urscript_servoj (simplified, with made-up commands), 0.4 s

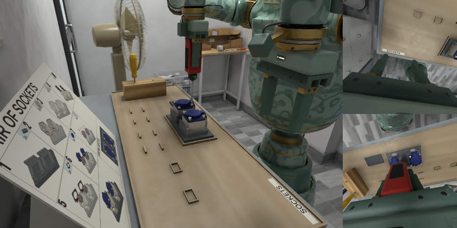R joints 108 18 -84 102 -121 119 45, 428 -27 1072, 1 1 -100, 0 100 1, 42. L joints 103 72 -82 118 142 -125 91, 409 340 1051, 0 -1 -100, 1 -100 1, 62. Torso joints 309. Base. Camera 699 623 1236, -26 -86 -44, -95 30 -2
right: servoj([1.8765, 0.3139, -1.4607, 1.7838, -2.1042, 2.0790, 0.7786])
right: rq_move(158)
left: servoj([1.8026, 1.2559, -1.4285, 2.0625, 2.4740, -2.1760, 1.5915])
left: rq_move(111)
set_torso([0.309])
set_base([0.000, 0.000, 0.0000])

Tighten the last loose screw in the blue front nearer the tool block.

right: servoj([1.8574, 0.3152, -1.4713, 1.7876, -2.1143, 2.0632, 0.7855])
right: rq_move(181)
left: servoj([1.8015, 1.2526, -1.4289, 2.0575, 2.4732, -2.1762, 1.5897])
